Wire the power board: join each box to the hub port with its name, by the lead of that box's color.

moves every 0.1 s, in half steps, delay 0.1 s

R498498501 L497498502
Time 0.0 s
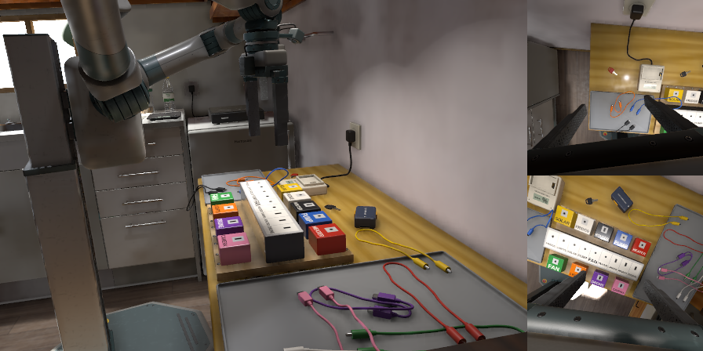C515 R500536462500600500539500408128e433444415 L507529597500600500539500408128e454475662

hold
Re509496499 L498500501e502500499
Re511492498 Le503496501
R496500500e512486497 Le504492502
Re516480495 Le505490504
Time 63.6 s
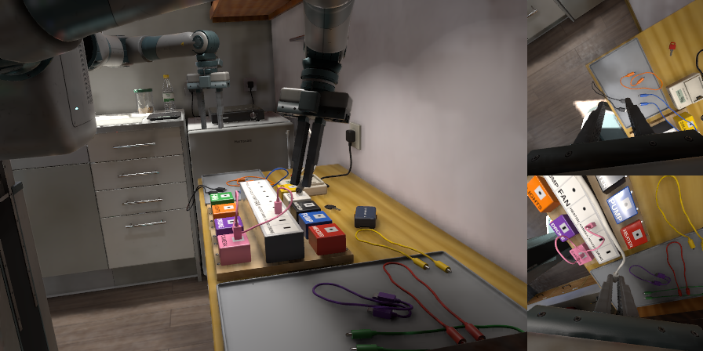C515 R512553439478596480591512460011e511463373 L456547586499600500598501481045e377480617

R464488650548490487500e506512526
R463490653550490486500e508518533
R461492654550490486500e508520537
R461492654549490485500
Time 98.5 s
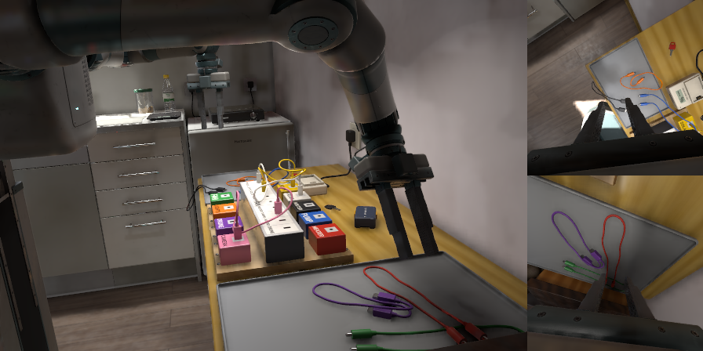C515 R561580402514579440594509533045e514479381 L456547586500600500598500481045e377480617

R542532360467504476500e491570461
R537528378471502478500e491566470
R529524401475502482500e491550482
R518514436
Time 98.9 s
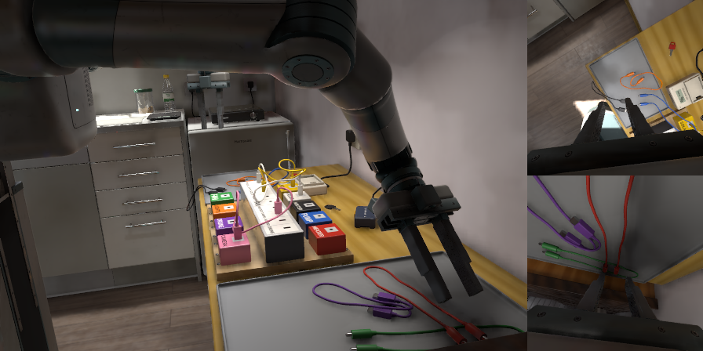C515 R567585381521565427595502530045e513490374 L456547586500600500598500481045e377481617

R508506467491500493500
hold
hold
hold
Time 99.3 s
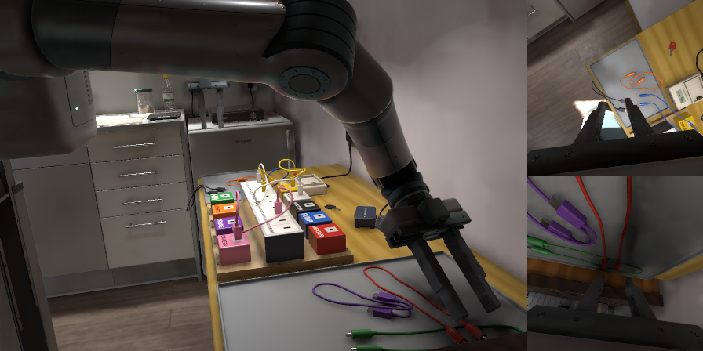C515 R569586375523560424596500529045e512493373 L456547586499600500598501481045e377480617

hold
hold
R498500501
hold
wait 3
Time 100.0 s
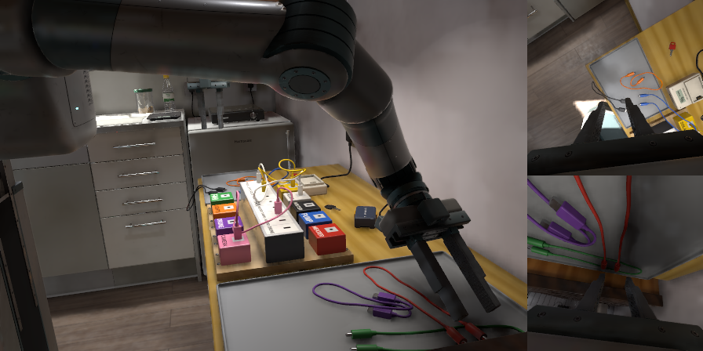C515 R569586375523560424596500530045e512493373 L456547586499600500598501481045e377480617

R499516498500500500474
R499530498e495534508
R499540498502498499500e495546503
R498538497e494544501
R498524497e496532500
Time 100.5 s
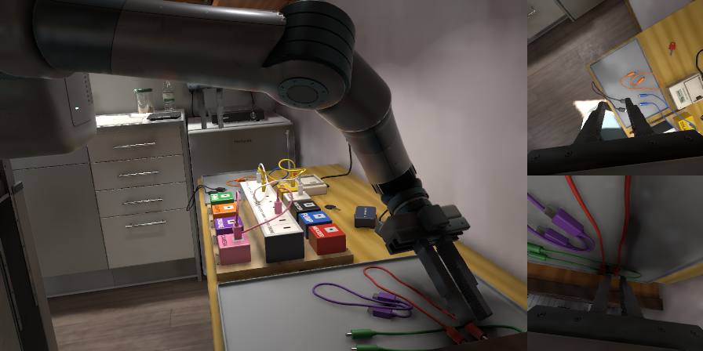C515 R569590376523560424596500530019e512497374 L456547586500600500598500481045e377480617

hold
R499502498500500500500
hold
hold
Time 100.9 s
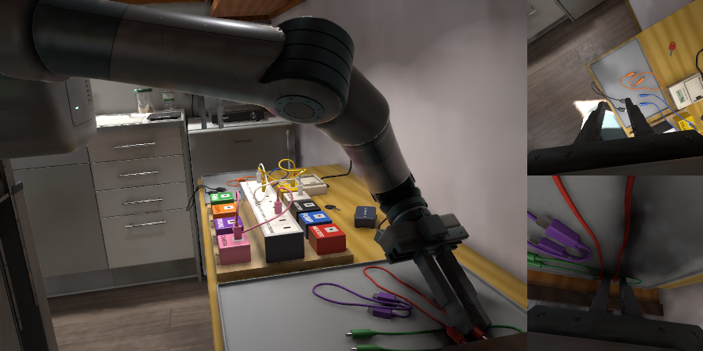C515 R569593375524561424595500530019e511500373 L456547586499600500598501481045e377480617

R499500498500500500481
hold
hold
hold
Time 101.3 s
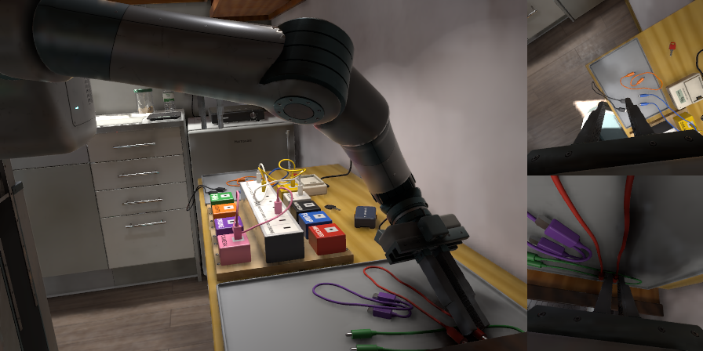C515 R569593375524560424595500530011e511501374 L456547586499600500598501481045e377480617

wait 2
R499470498502500503500
R495440503505498509500
R483414522510494520500
R465408547515490533500
